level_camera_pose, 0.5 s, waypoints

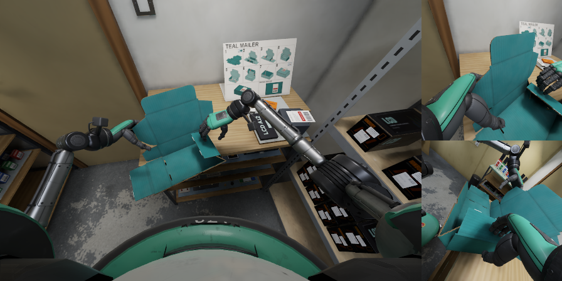R 8 498 372, -16 99 -2, -97 -16 -16, 48, tips 15 15 124, 21 79 125, 4 78 126, -12 79 121, -28 81 109. L -238 453 341, 66 74 7, 11 -1 -99, 83, tips 15 3 124, 22 -95 125, 4 -96 125, -13 -96 122, -27 -95 107. Base. Head 0 53. Camera 1409, 0 81 58, 100 0 0
R502624343484599498403484484048t500500500i500500500m500500500r500500500l500500500 L440613335566574507511499401083t500500500i500500500m500500500r500500500l500500500 B500500500 E500500

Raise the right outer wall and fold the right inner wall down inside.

R502625343485599498402485484048i500499500 L434613333565575513521499402084i499499500l500499499 E501500
